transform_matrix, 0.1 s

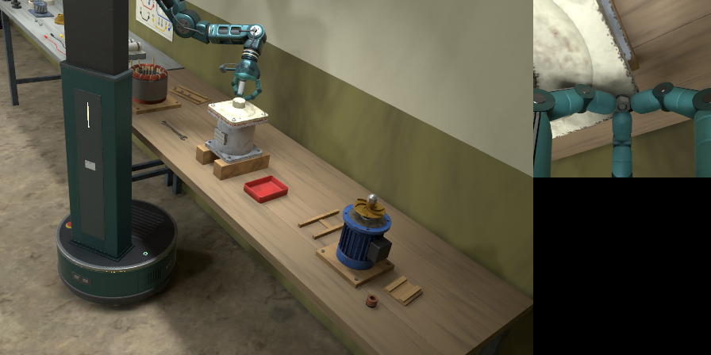R 102 -488 223, 0 -1 -100, 100 9 0, 12, tips 0 -15 137, 16 9 137, -8 4 137. Base. Camera -1611 -1150 986, 82 25 -51, 37 -92 13
matrix: -0.092 0.996 -0.002 0.102 0.996 0.092 -0.008 -0.488 -0.007 -0.003 -1.000 0.223; gripper: 0.012; thumb: 0.000 -0.015 0.137; index: 0.016 0.009 0.137; middle: -0.008 0.004 0.137
base: 0.000 0.000 0.000

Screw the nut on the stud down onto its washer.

matrix: 0.394 0.919 -0.001 0.103 0.919 -0.394 0.002 -0.486 0.002 -0.002 -1.000 0.223; gripper: 0.000; thumb: 0.000 -0.002 0.129; index: 0.003 0.001 0.128; middle: 0.003 -0.002 0.126
